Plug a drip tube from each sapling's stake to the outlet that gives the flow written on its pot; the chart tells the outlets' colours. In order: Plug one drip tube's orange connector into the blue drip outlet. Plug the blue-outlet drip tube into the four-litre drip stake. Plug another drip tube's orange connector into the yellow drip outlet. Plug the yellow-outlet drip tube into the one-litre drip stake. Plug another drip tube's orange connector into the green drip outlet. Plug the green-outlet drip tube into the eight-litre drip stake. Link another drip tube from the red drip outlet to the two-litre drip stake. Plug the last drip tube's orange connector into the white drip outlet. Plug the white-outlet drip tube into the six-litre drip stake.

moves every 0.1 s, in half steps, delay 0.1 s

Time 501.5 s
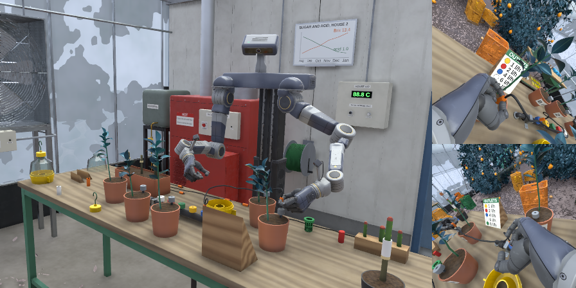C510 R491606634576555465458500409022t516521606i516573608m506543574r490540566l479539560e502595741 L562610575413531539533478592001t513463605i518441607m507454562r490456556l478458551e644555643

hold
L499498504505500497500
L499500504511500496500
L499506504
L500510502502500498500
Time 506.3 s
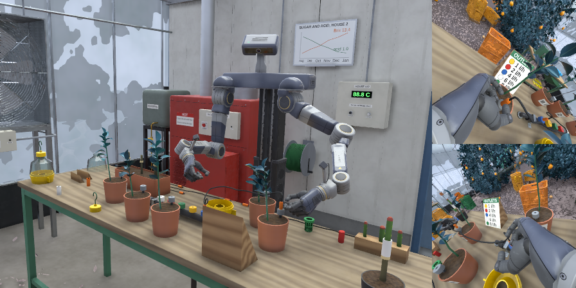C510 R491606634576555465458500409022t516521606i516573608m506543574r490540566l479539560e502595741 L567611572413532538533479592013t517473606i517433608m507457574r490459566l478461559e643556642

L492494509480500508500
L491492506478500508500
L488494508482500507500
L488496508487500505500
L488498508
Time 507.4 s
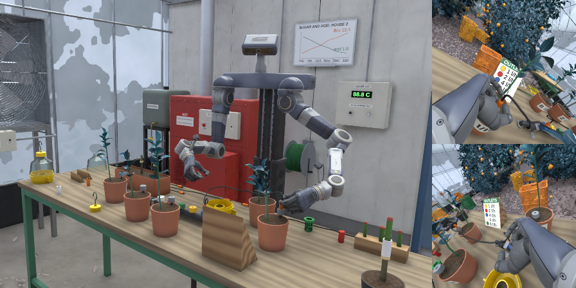C510 R491606634576555465458500409022t516521606i516573608m506543574r490540566l479539560e502595741 L562610574411532532534500594013t517473606i517433608m507457574r490459566l478461559e642562647

Li500505500
Li500505500
Lt500499500i500505500
Lt500499500i500505500
Lt500497500i501505500
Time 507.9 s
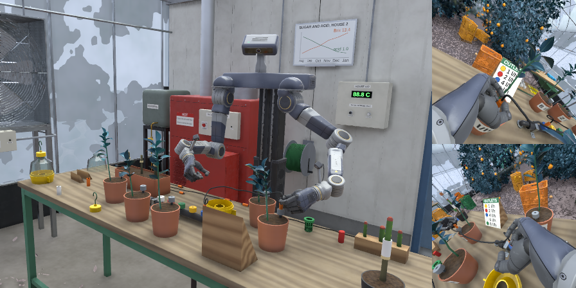C510 R491606634576555465458500409022t516521606i516573608m506543574r490540566l479539560e502595741 L562610574411532532534500594004t517467606i518441608m507457574r490459566l478461559e642562647

Lt500497500i501505500
Lt500496500i501505500
Lt500497500i500506499
Lt500497500i500506499
Lt500497500i501506498
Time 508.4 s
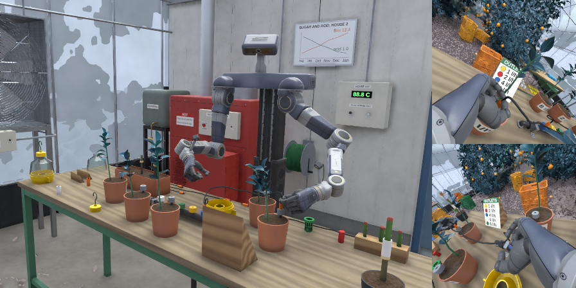C510 R491606634576555465458500409022t516521606i516573608m506543574r490540566l479539560e502595741 L562610574411532532534500594000t517464607i519447609m507457574r490459566l478461559e642562647

Lt500495499i500501499
Lt501490494i502511493m500500499r500500499
Lt503480487i505519485m500500497r500500497l500500498
Lt504474480i506525477l501500497
Lm500500497r500500497
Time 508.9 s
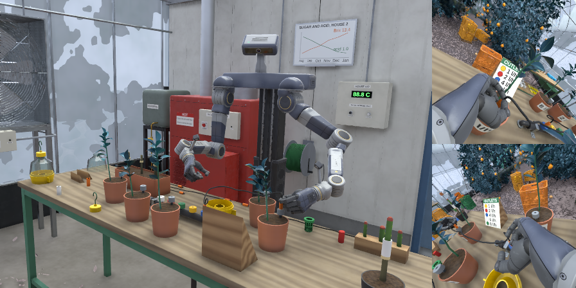C510 R491606634576555465458500409022t516521606i516573608m506543574r490540566l479539560e502595741 L562610574411533532534500594000t517462606i519447609m507457572r490459564l478461557e642562647

Li506525479m500500497r500500497l501499498
Lt504476482m500500497l501500498
Lm500500497r500500497l500500498
Lm500500497l500500498
L501500504m500500497r500500497l500500498
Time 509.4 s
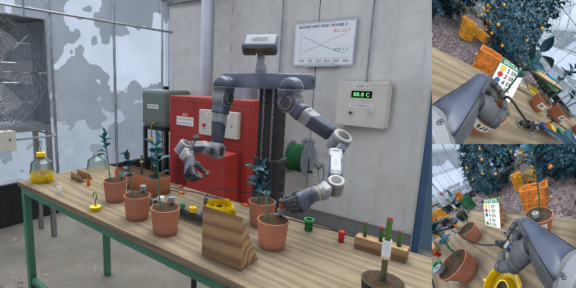C510 R491606634576555465458500409022t516521606i516573608m506543574r490540566l479539560e502595741 L562610574411532532534500594000t517461606i519447608m507456567r490460560l479460554e642562647

L501504506m500500497l500499498
L500510508m500500497r500499498l500499498
L499514506m500499498
L499514506i506525480m500499498r499499499l500499499
L501514506m500499499r499499499l500499499
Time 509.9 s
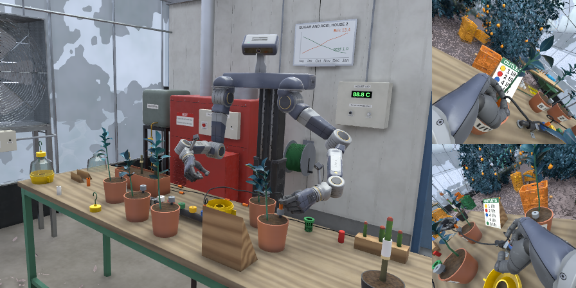C510 R491606635576555465458500409022t516521606i516573608m506543574r490540566l479539560e502595741 L562610574411532532534500594000t517461605i519447608m507456563r490459557l478459552e641563647

hold
Lr500499499
Lr500499499
L503514507500500498500
hold
hold
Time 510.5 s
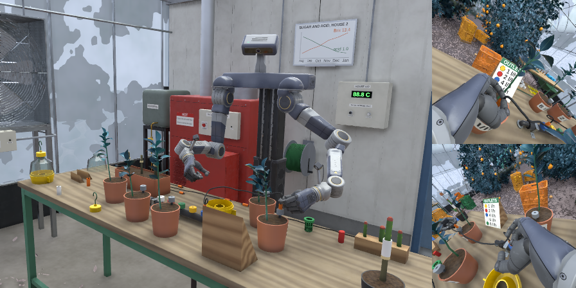C510 R491606634576555465458500409022t516521606i516573608m506543574r490540566l479539560e502595741 L562610574411532532534501594000t517461605i519447608m507455563r490458556l478458551e641563647

Lr500499500
L501518506
L500526508
L500534508
L500544510t504477483
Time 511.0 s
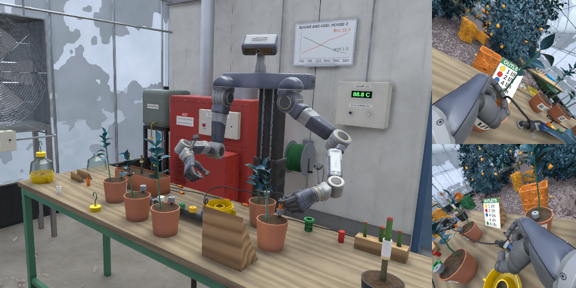C510 R491606635576555465458500409022t516521606i516573608m506543574r490540566l479539560e502595741 L562610574410531531534501594000t518461605i519447607m507455563r490457556l478458551e641564647

L500552510
L502554511t504477484
L500544508i505524483
L498524502
L496510497
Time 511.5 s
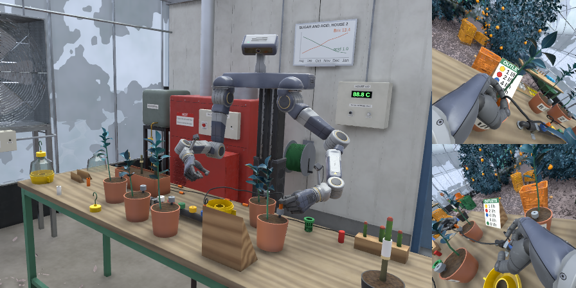C510 R491606635576554465458500409022t516521606i516573608m506543574r490540566l479539560e502595741 L562610574411532531533502594000t518461604i520447606m507455563r490457556l478458551e641564647

L498508500
hold
Li506524481
hold
hold
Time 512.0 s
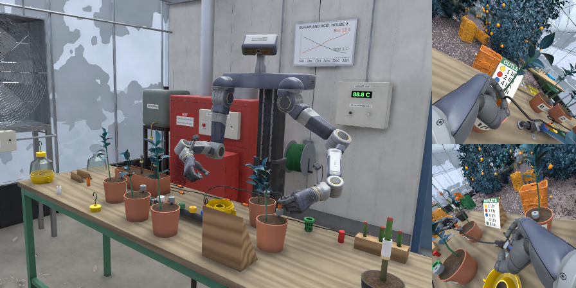C510 R491606634576555465458500409022t516521606i516573608m506543574r490540566l479539560e502595741 L561610573411533532534501594000t518461605i519447607m507455563r490457556l478458551e641563647

hold
hold
hold
L501510506
L499510506
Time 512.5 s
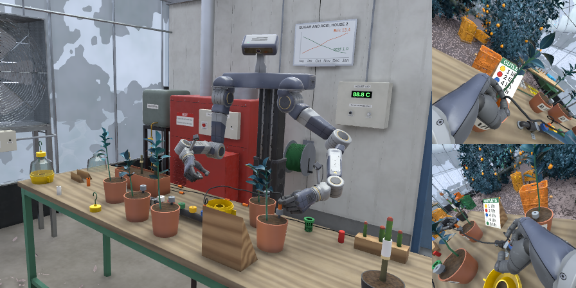C510 R491606634576555465458500409022t516521606i516573608m506543574r490540566l479539560e502595741 L561610573411532532534501594000t518461605i519447607m507455563r490457556l478458551e641563647

L498518508
L500526508
L502542511
L502556511i506524482
L504560511
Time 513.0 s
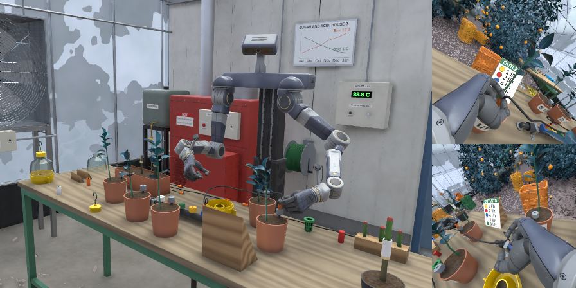C510 R491605635576554465458500409022t516521606i516573608m506543574r490540566l479539560e502595741 L561610574410531531533503594000t518461603i520447606m507455563r490457556l478458551e639564646

L502556511t503477486
L499534504i505524484
L496512499
L496506501
Lt504477485i506524482
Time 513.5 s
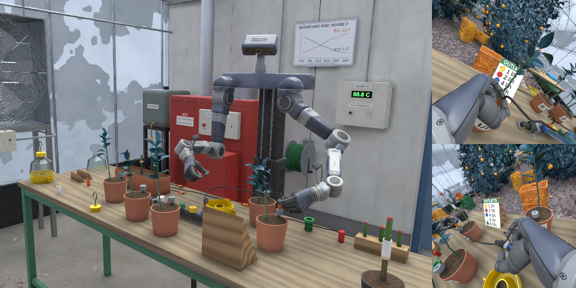C510 R491606634576555465458501409022t516521606i516573608m506543574r490540566l479539560e502595741 L560610573411533532534501594000t518461604i519447607m507455563r490457556l478458551e641563646

hold
hold
L502508509
hold
hold
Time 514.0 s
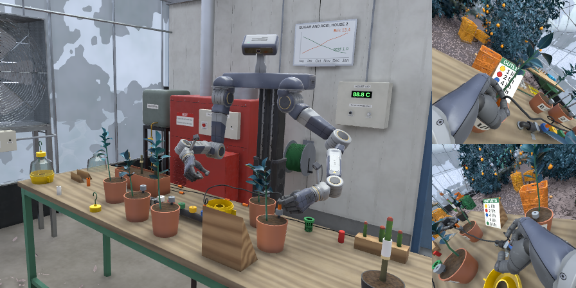C510 R491606634576555465458500409022t516521606i516573608m506543574r490540566l479539560e502595741 L560610573411533532534500594000t518461605i519447607m507455563r490457556l478458551e641563646

hold
L499508506
L496510507
L498516508
L498526510
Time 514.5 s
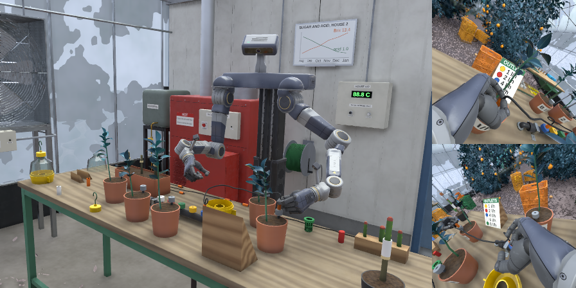C510 R491606634576555465458500409022t516521606i516573608m506543574r490540566l479539560e502595741 L560610573411532532534501594000t518461604i519447607m507455563r490457556l478458551e640563646

L498544512
L499560514i506524482
L501564515
L502560513i505524484
L499536506
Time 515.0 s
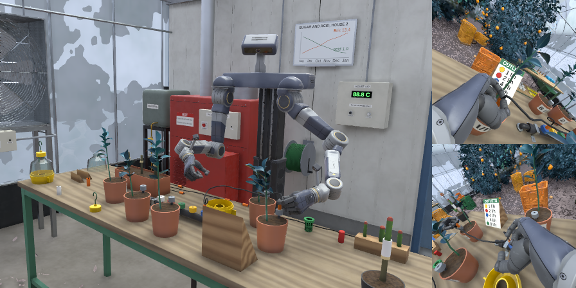C510 R491605636576554465458500409022t516521606i516573608m506543574r490540566l479539560e502595741 L560611573410531531533503594000t518461603i520447605m507455563r490457556l478458551e638565646

L496510501t503477487
L496506501
L497506505t503477485i505524483
Lt504476484
Li506524481
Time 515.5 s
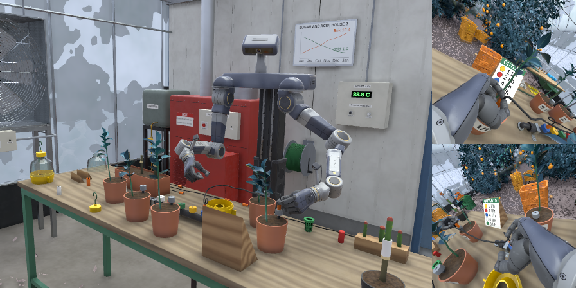C510 R491606634576555465458500409022t516521606i516573608m506543574r490540566l479539560e502595741 L560610573411533532534500594000t518462605i519447607m507455563r490457556l478458551e640563646

hold
L499506506t503478486i505522484
L499502504t502489495i502510492m500500502r500502503l501501503
L499500504t500504500i499493499m500501507r500502507l501503505
Lt500511503i498486501m500503509r500502508l501502507
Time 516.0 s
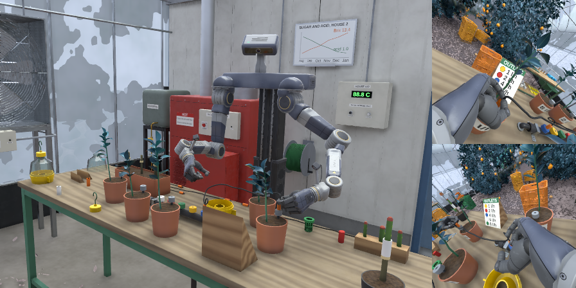C510 R491606634576555465458500409022t516521606i516573608m506543574r490540566l479539560e502595741 L560610572411533532534500594000t518462605i520446607m507456565r490459559l479459553e640563645

Lt500513503i497485501m499502508r500501506
Lt500511503m499500505r500501503l500500504
L504498501t500503499i500497500r500500502
L510494500i500501500r500500501
L519490498m500499501r500500501
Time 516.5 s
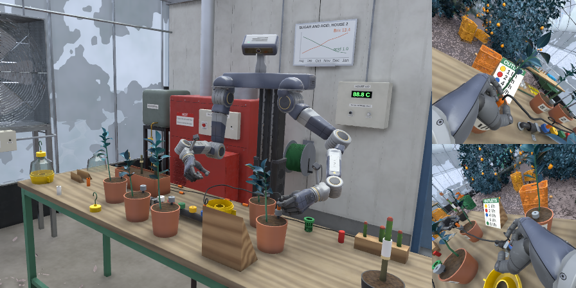C510 R491606634576555465458500409022t516521606i516573608m506543574r490540566l479539560e502595741 L561610572411533532534500594014t518474607i517432608m506457574r490460566l479461560e640563646

L528486493
L526486493
L513492498
hold
hold
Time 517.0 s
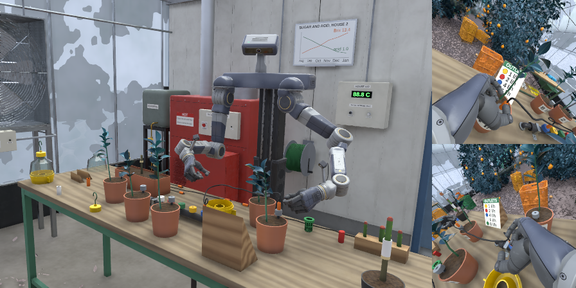C510 R491606634576555465458500409022t516521606i516573608m506543574r490540566l479539560e502595741 L565608570411533532534500594014t518473606i517433608m506456574r490460566l479461560e642561645

hold
hold
L499500504
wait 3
R491494516503500507500t501505500i501495500 L511492498
R481488533505500513500 L520486494
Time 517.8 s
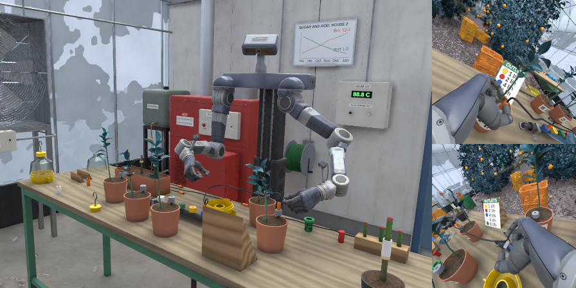C510 R491606635576555465458500409022t516521606i516573608m506543574r490540566l479539560e502595742 L565608570411533532534500594014t518473606i517433608m506456574r490460566l479461560e642561645

R475484542508500520500i501495500 L524482491
R474482546511500525500i500497500 L527482487
R472478549512500529500t500501500 L528480483
R469478553514498533500t499498499i500498499 L526482481
R471480553516498534500t500505498i501492497m500500498r500500498l500500498 L522484480
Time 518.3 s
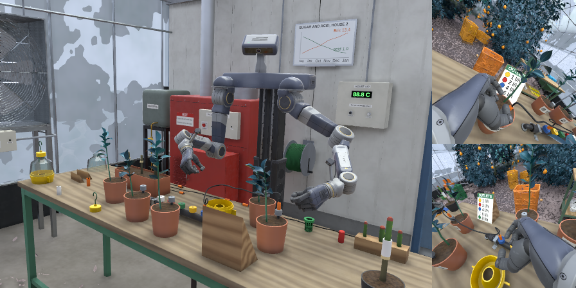C510 R483601647561574472458500409014t517527606i517567608m506543574r490540566l479539560e503595744 L573604566411533532534500594014t518473606i517433608m506456574r490460566l479461560e642557642

R471480551516500534500t500501499i500497499m500501500r501500500l500500499 L522484482
R471480551515498536500t501506499i501494498m500500498r500500498l500500498 L524486482
R471480553516498534500t500498502i499504502m500500501r500500501l501500501 L524486482
R472480549514500529500t500498501m500500501 L522486482
R474482546511500527500t500497501 L518488483
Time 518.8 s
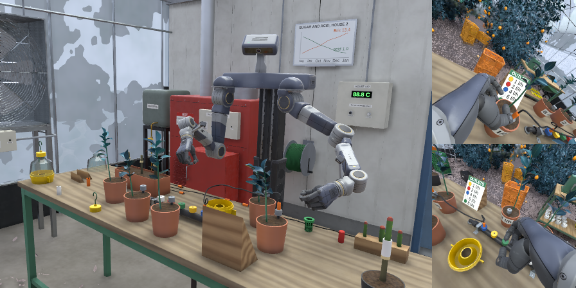C510 R474597661534593484458500409009t517529606i518563607m506543573r490540565l479539559e502595744 L579600560411533532534500594014t518473606i517433608m506456574r490460566l479461560e640554638

R477486542510498522500r500500501 L515490487
R481490535509498516500i500501500 L512490490
R488494520504500509500 L507492495
hold
R499500504
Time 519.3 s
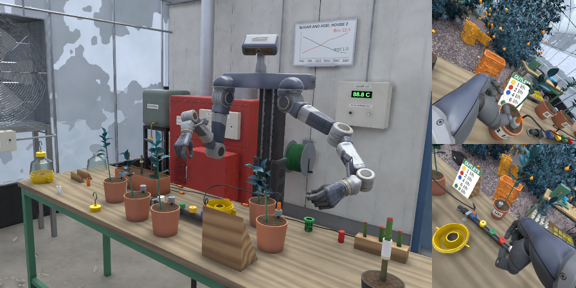C510 R469594669519598491459500409013t517527606i517567608m506544574r490540566l479539560e502595745 L582598556411533532534500594014t518473606i517433608m506456574r490460566l479461560e638553635

hold
hold
B496503498
B490509495
B482515492
L509498504 B476521489
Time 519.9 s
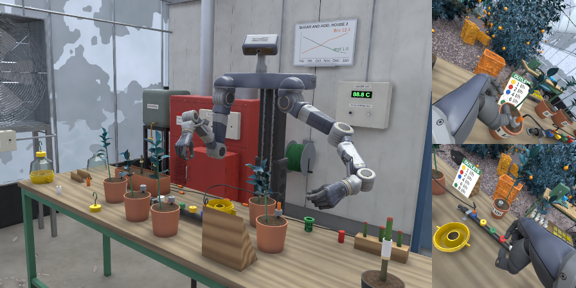C510 R472595672519598491457500409013t517527606i517567608m506544574r490540566l479539560e508595747 L584598557412533533535500594014t518473606i517433608m506456574r490460566l479461560e642553635

B469527486
B464532484
B459535482
B456539479
B453542478
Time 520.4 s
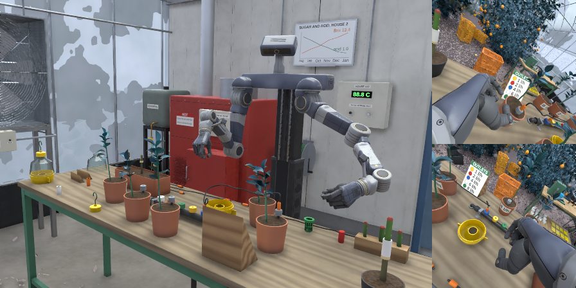C510 R496594682518598490452500412013t517527606i517567608m506544574r490540566l479539560e536595754 L601598560414533539541500591014t518473606i517433608m506456574r490460566l479461560e662553634

B451544477
B449544477
B449544476
B451544477
B453542478
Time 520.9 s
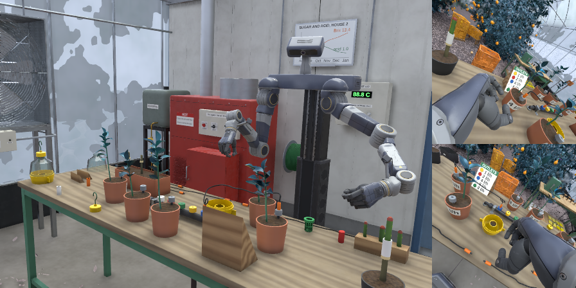C510 R529594693517598488444500417013t517527606i517567608m506544574r490540566l479539560e574595762 L622598562418533547549500587014t518473606i517433608m506456574r490460566l479461560e689553630

B456539480
B459535481
B464531483
B470527486
B476521489
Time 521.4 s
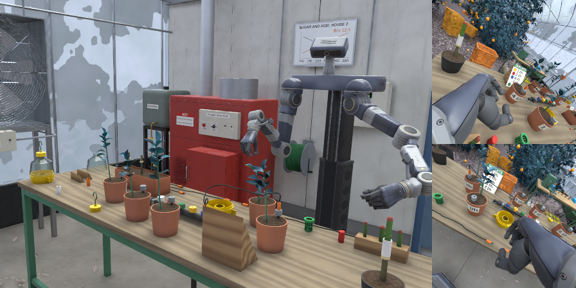C510 R555594700516598487438500421013t517527606i517567608m506544574r490540566l479539560e604595765 L638598563421532552555500583014t518473606i517433608m506456574r490460566l479461560e710553626

B482515492
B489509495
hold
hold
hold
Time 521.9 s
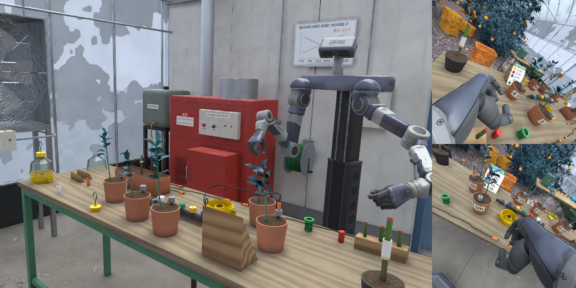C510 R560594701516598487437500422013t517527606i517567608m506544574r490540566l479539560e612595766 L642598563422533553556500583014t518473606i517433608m506456574r490460566l479461560e715553625

hold
hold
hold
hold
hold
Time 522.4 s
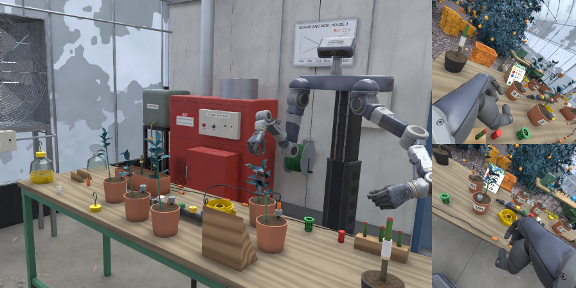C510 R561594701516598487437500422013t517527606i517567608m506544574r490540566l479539560e612595766 L642598563422533553556500583014t518473606i517433608m506456574r490460566l479461560e715553625

hold
hold
L500496502498500502500
L498494500493500503500
L494490499487498504500
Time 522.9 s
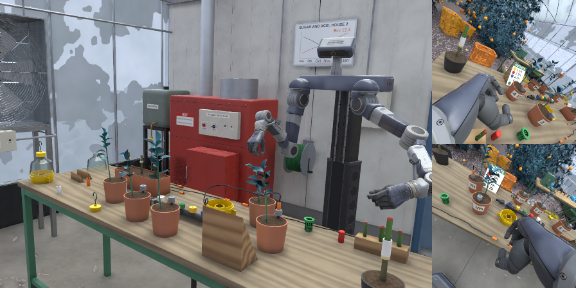C510 R560594701516598487437500422013t517527606i517567608m506544574r490540566l479539560e612595766 L641598562422533553557502582014t518473606i517433608m506456574r490460566l479461560e714553625

L491484496483496505500
L487480493476496505500e506498501
L481476492470496508500e504496501
L480472490465494509500e505500505
L480468488462490509500e509502506
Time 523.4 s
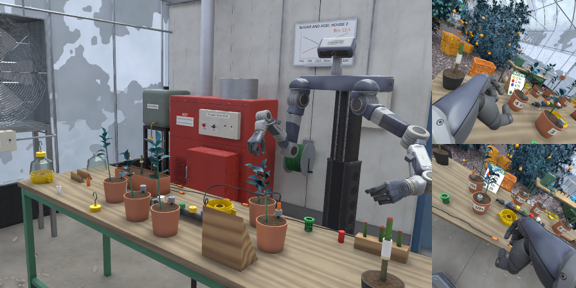C510 R560594701516598487437500422013t517527606i517567608m506544574r490540566l479539560e612595766 L637593559417539541552526581014t518473606i517433608m506456574r490460566l479461560e716553626

L478464485458488508500e511500506
L479460483456486507500e509502506
L479458483454484505500e509504508
L481456484454482503500e511504508
L473456482456476503500e509506508
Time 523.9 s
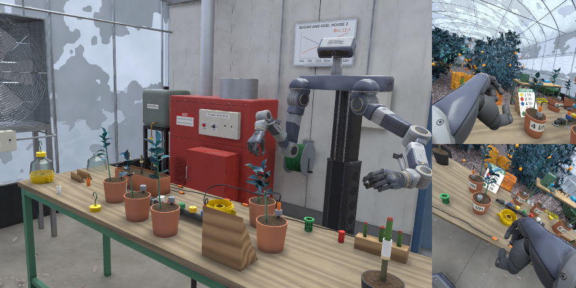C510 R560594701516598487437500422013t517527606i517567608m506544574r490540566l479539560e612595766 L631583553411545511539561569014t518473606i517433608m506456574r490460566l479461560e720554628

L463464480464470505500e502512509
L458474483475466501500e496518509
L457484491484466497500e496520509
L458496504490470490500e496520509
L454514517501476484500e492520509
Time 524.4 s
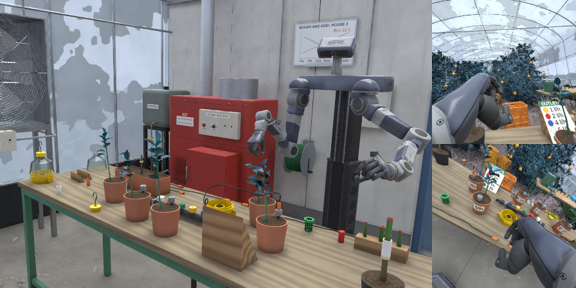C510 R560594701516598487437500422013t517527606i517567608m506544574r490540566l479539560e612596766 L620577547415546475522575563014t518473606i517433608m506456574r490460566l479461560e720558631

L442538533522484484500e481522504
L432562552535492480500e473524501
R502500502 L452564545529498467500
L482552527515500454500
L505540513506498448500
